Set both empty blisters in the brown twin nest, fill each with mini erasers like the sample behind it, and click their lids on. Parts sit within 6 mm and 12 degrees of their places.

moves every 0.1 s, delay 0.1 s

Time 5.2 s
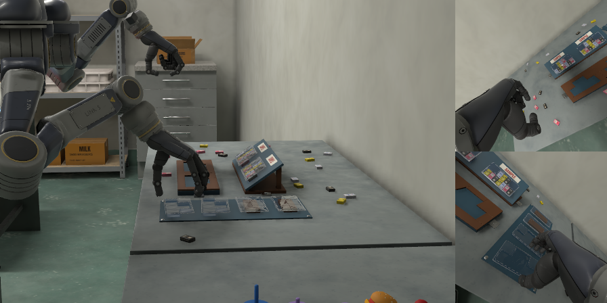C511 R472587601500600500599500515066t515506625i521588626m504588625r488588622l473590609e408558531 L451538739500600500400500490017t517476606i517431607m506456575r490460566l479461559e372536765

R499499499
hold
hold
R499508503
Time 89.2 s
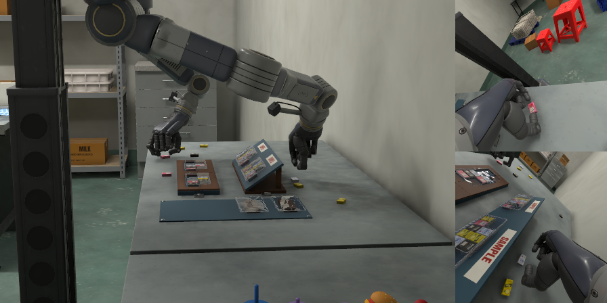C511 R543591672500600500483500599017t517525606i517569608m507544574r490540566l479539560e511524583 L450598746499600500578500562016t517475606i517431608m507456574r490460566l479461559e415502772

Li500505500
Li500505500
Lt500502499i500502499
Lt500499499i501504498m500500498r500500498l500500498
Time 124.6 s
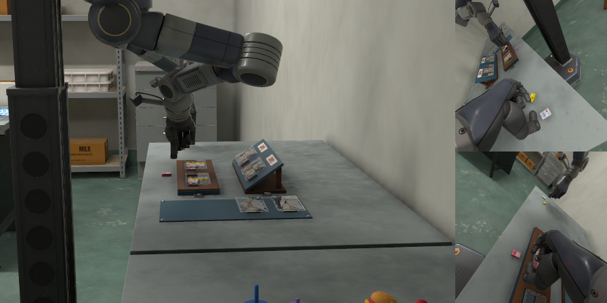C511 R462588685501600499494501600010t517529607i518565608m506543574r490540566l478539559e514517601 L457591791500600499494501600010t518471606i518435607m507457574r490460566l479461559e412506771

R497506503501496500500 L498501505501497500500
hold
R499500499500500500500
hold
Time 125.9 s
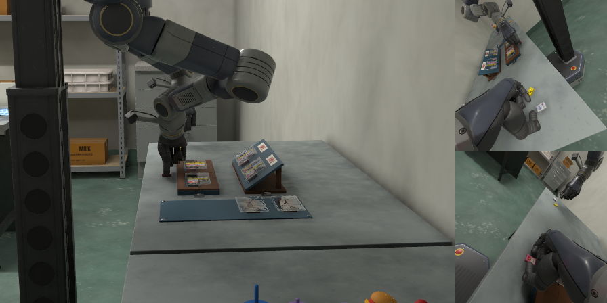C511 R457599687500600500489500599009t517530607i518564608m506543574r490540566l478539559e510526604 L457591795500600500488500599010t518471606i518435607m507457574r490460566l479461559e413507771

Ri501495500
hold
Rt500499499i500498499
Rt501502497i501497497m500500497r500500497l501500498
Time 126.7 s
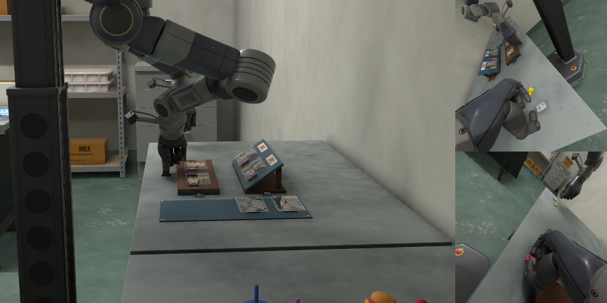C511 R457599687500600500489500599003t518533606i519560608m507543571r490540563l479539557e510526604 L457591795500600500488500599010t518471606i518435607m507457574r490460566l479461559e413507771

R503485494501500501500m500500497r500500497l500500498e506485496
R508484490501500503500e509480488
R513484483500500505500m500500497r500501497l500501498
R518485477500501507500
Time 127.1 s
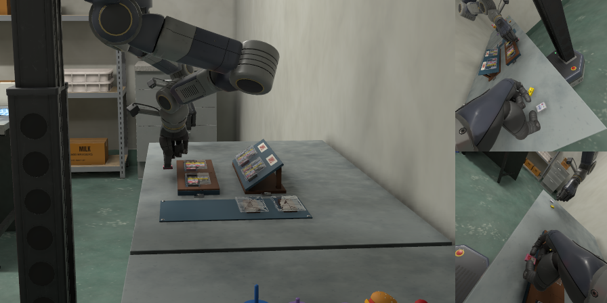C511 R459593685498600501489499599003t518533606i519559608m507544568r490540560l479539555e513521601 L457591795500600500488500599010t518471606i518435607m507457574r490460566l479461559e413507771

R524489472501501507500
R526494469501500507500m500501498r499501499l500501499
R523500472500500507500
R518504477500500506500 L499500499
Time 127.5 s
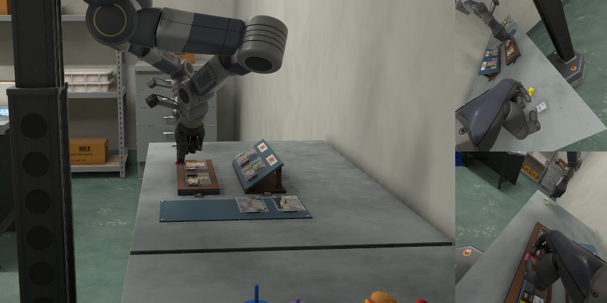C511 R468588673487599502490497599004t518533606i519559608m507544565r490541558l479541553e516507585 L457591795500600500488500599010t518471606i518435607m507457574r490460566l479461559e413507771

R512506485500501504500
R507506491500501503500
R503503495
hold
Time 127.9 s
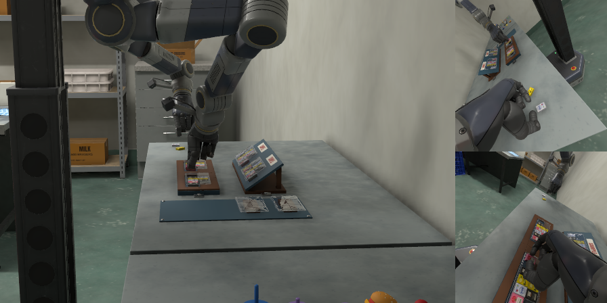C511 R474590667480598502492496600004t518533606i519559608m507545564r490542558l478541553e516495583 L457591795500600500488500599010t518471606i518435607m507457574r490460566l479461559e413507771

R499500499
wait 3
R499500499
hold
hold
R498505498501494500500 L496504498
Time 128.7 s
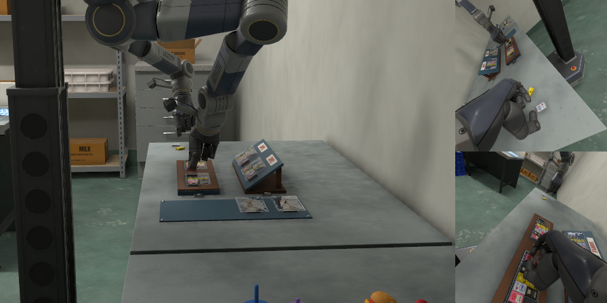C511 R475591666480598502492496600004t518533606i519559608m507545564r490542558l478541553e516494584 L457591795500600500488500599010t518471606i518435607m507457574r490460566l479461559e413507771

R498509498501490499500 L493509497
R500506500501494499500 L493512498500501500500
R500503500 L494512498
R501501498500500499500 L496509497
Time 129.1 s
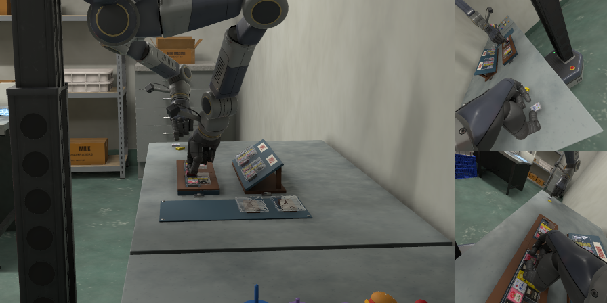C511 R475593666480598501482495598004t518533606i519559608m507545564r490542558l478541553e516487596 L454596794500600500489500599010t518471606i518435607m507457574r490460566l479461559e412509771

R501501497500499497500 L498506498
R498503497499499492500e501537465 L499504499
R497503497498500487500t499503499 L500502499t499498500i500502500
R499500498499501489500t500501499i500498499 L500500498t499495500i500504500
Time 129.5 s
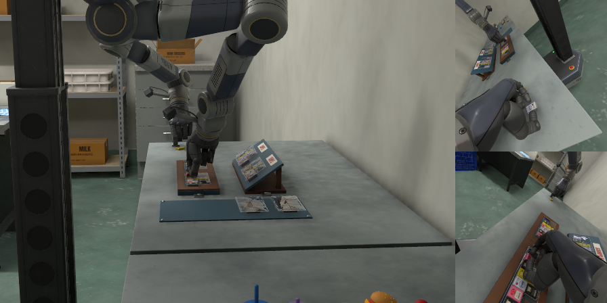C511 R475594665489599500481498598004t519533606i519559608m507545564r490542558l478541553e517494588 L454599794500600500489500599010t518471606i518435607m507457574r490460566l479461559e412511770

R500500499t500499500i500501500 Lt500495500
Rt500498500i500502500 L499500500i500505500
Rt500496501i500504500 Li500505500
Rt500496500i500504500 Lt500499500
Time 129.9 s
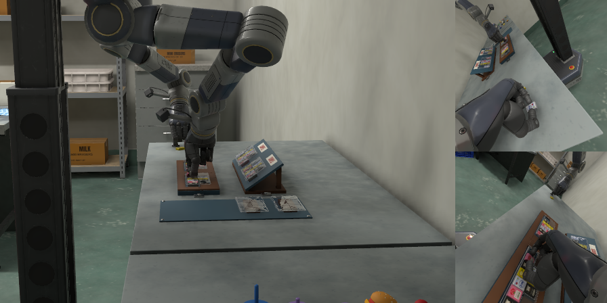C511 R475595665496600499482500598006t518532606i519561608m507545564r490542558l478541553e515505580 L454599794500600500489500599003t518467606i518439608m507457574r490460566l479461559e413512770

Rt500498500i499504500m500499502r500500502l500500501 Lt500501499i500501499
Rm500499505r500499504 Lt500498498i501502498m500500497r500500498l500500498
Rt499500500m500500506l501497503 Lr500500497l501500497
R499496499m500500506l501498504 L499495499t500496499i500504499m500500497
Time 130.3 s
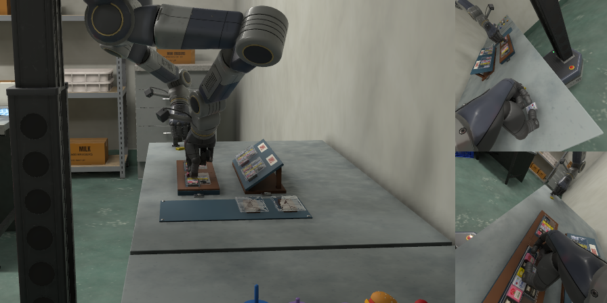C511 R475595665496600499482500598010t518529607i518565608m507543567r490541560l478541554e515505580 L454599794500600500489500599004t518468606i518441607m507457573r490460565l479461558e413512770

R499492499m500500505r500500502l500499503 L499489499i500504499m500500497r500500497l501499497
R501489496500503499500r500500502l500500502 L500487495m500500497r500500497e496488501
R503489493500507499500m500500502r500500502l500500502 L501490489501500500500m500500497l500500498e494489501
R506487487500511500500r500500502 L503490481502500501500m500500497r500500497l500500498
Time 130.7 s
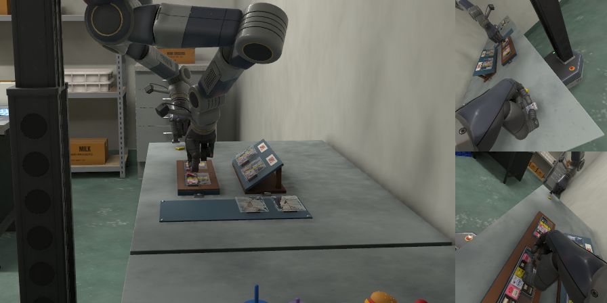C511 R476591664496600499485500599011t518529606i518565608m507543573r490541563l478539557e515503578 L454595793499600500489500599003t517467607i518441608m507457569r491460561l479460555e411509770

R509484482500516499500r500500502l501500502 L504489474502500502500
R512483477499520499500r500500502 L505489467502500502500m500500497r499499498l500499498
R514483473499522499500 L507490461502500502500e488486497
R516485470499524499500e476505459 L508491456503501503500e491485499
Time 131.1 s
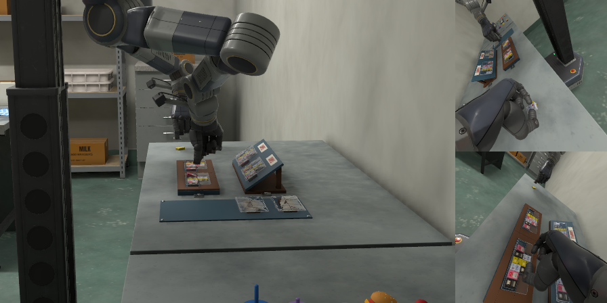C511 R481584656497600499511501599011t518529606i518565608m507544574r490541565l479539559e509508563 L457591780496600504489496599003t517467607i518441608m507457566r490459558l479460553e405504769

R518486467499525499500 L509492451503501504500m500499499r500499499e496488499
R520487465499526499500 L510493446503500504500e499490500
R520489463500527499500 L511494442503500504500e506491503
R522490461500529499500 L512496439503501504500e515491506
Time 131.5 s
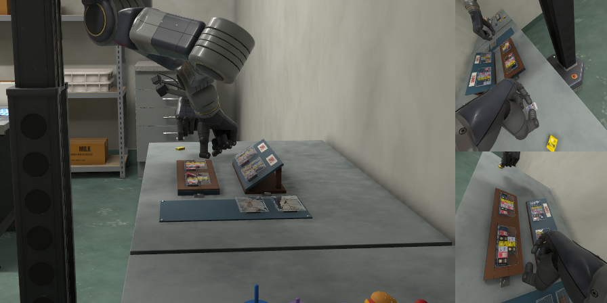C511 R490578641498600500549501587011t518529607i518565608m507544574r490541566l479539559e496510545 L461588758490599509490490599004t517467607i518441608m507456564r490459558l479459552e402498768

R524491458499532499500 L512497437504501504500e523494508
R526492454499534499500 L512500437504500504500e530498510
R528494450499536499500 L511502438503500504500e541503510
R526498453499534499500 L510503445503500504500e545506509
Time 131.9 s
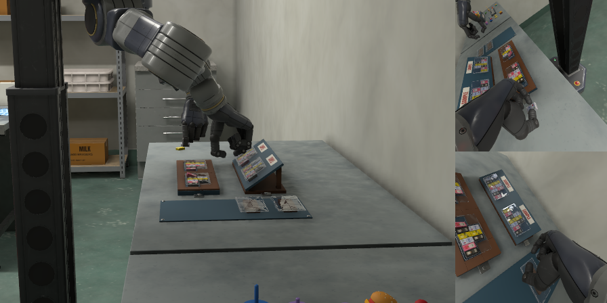C511 R502574622499600500585501552011t518529607i518565608m507544574r490541566l479539559e478512530 L467587731484597515493483598004t517467607i518441608m507456564r490458558l479459552e412495772

R523502460499529499500 L508505455502500503500e543508504
R517503471500522499500 L506505468501500502500e533508502
R511504480500515500500 L503504480501500501500
R505503489499508500500 L500503490
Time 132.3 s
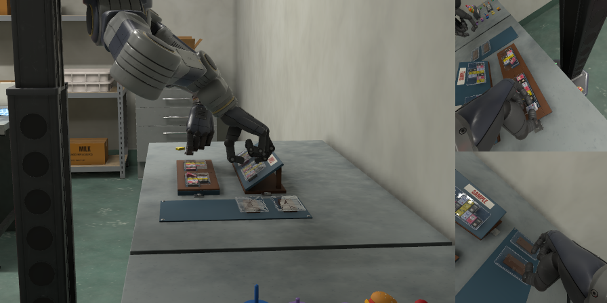C511 R511575606500600501599500514011t518529607i518565608m507544574r490541566l479539559e465515526 L470590713479596519494479598004t517467607i518441608m507456564r490458558l479459552e431498774

L500501497
hold
R499500501
L499500500
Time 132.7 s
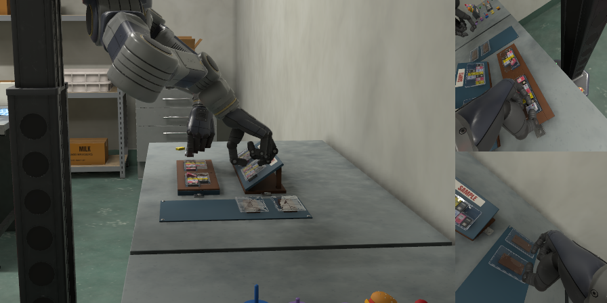C511 R512575604500600500600500510011t518529607i518565608m507544574r490541566l479539559e464516526 L470590712479596519494479598004t517467607i518441608m507456564r490458558l479459552e434499774

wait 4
Ri500501501m500500501 L499500500
Rt500495507i499507509m499500509
Rt500482516i500521517m498508529
Rt500470517i502533515m499535546
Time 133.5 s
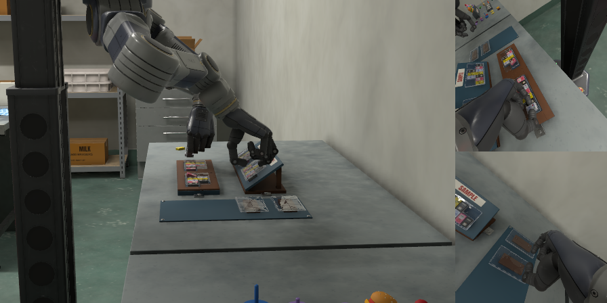C511 R512576604500600500600500510012t517528608i517567610m506543576r490541566l479539559e465516526 L470590712479596519494479598004t517467607i518441608m507456564r490458558l479459552e434499774

Rt500466510i504532507m500560541
Rt499476502i506519500m501548524
Rt498488499i505508499m502530504
Rt498495499m501513500
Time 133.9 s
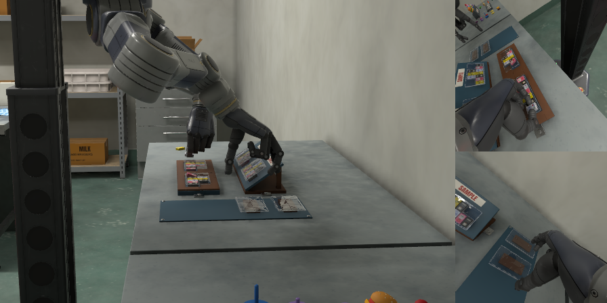C511 R512576604500600500600500510091t517492624i520604625m505594626r490541566l479539559e465516526 L470590712479596519494479598004t517467607i518441608m507456564r490458558l479459552e434499774

Rm501508499
hold
L499501499
L499506499500499500500
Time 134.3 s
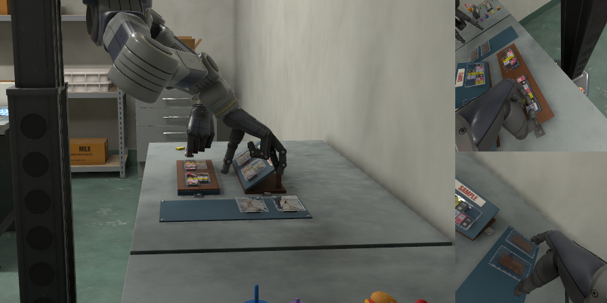C511 R512576604500600500600500510096t516488623i523605625m507606625r490541566l479539559e465516526 L470590712479596519494479598004t517467607i518441608m507456564r490458558l479459552e434499774

L500508499500498500500
L500506500
L500503500
L501501500501500499500
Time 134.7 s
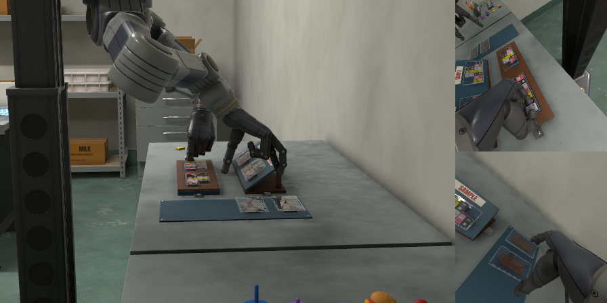C511 R512576604500600500600500510096t515488623i523604625m507606625r490541566l479539559e465516526 L471593711479596519492479598004t517467607i518441608m507456564r490458558l479459552e434501774

L501500499501500495500
L499501497500500489500
L497501497496500486500
L497501500488500491500
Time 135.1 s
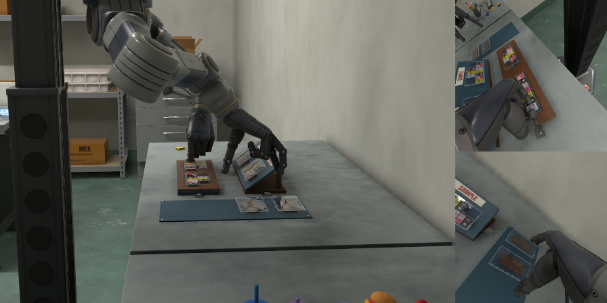C511 R512576604500600500600500510096t515488623i523604625m507606625r490541566l479539559e465516526 L471594711487597519491479597004t518467607i518441608m507456564r490458558l479459552e431501774

L498502502485500496500t500498499i500502499
R500500501 L500501501491500499500t500499500i500501500
Lt500501500i500499500
L500500500500500500500t500503501i500497500
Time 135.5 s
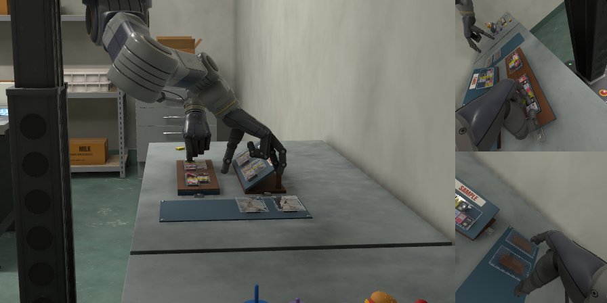C511 R512576605500600500600500510096t515488623i523604625m507606625r490541566l479539559e465516526 L471594711496600503489496599004t518467607i518441608m507456564r490458558l479459552e418506772

Lt500505500i499495500
Lt500503500i499495500m500501504r500500502l500501502
Lm500500506r500500504l500501503
Lm500501507r500501503
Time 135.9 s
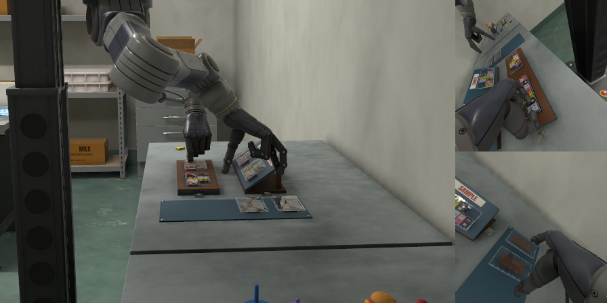C511 R512576605500600500600500510096t515488623i523604625m507606625r490541566l479539559e465517526 L471595711496600503489496599010t518471607i518436608m507456565r490458558l479459553e417506772

Rt500512501i500493500m500493500 L499498500m500500506e503495501
Rt500517501i500488500m500488500 L499494500r500500502l500500502e502493501
Rt500516501i500488500m500488500 L498491503500501500500t500504500i500496500m500500503r500500502
R499502499t499506500i500490500m500488500 L497490512500505500500
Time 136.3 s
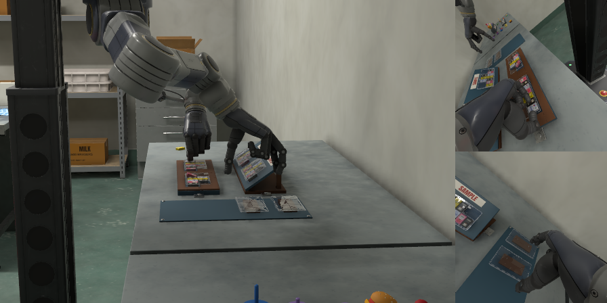C511 R512576605500600500600500510087t516497624i523597625m507600625r490541566l479539559e465516526 L471593711496600503489496599010t518471607i517435608m507457573r490459561l478460555e418505773

R499503499t499503500m500495500 L496490523499510500500r500500502l500500502
R499505500m500495500 L494492535499514500500r500500502
R499507500t500505500m500499500 L492493545499517500500r500500502e494491499
R499508500t500501500m500498500 L491494553499520500500r500500502l501500501e499491500
